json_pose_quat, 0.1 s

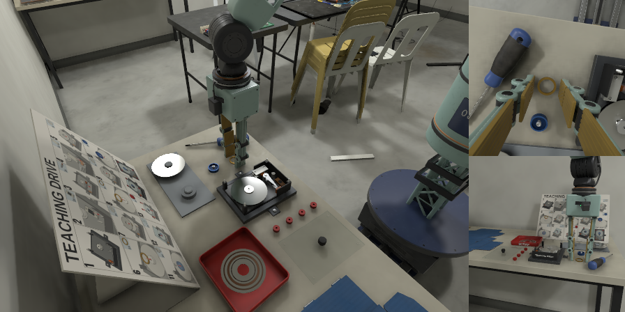R 860 -316 805, 0 0 -100, 0 100 0, 44. Base. Camera 1180 197 1360, -39 -62 -68, -84 55 -3
{"arm": {"position": [0.860, -0.316, 0.805], "rotation": [0.001, 0.001, -1.000, 0.000], "gripper": 0.044}, "base": [0.000, 0.000, 0.000]}

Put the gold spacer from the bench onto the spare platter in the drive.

{"arm": {"position": [0.860, -0.316, 0.802], "rotation": [0.000, 0.001, -1.000, 0.000]}}
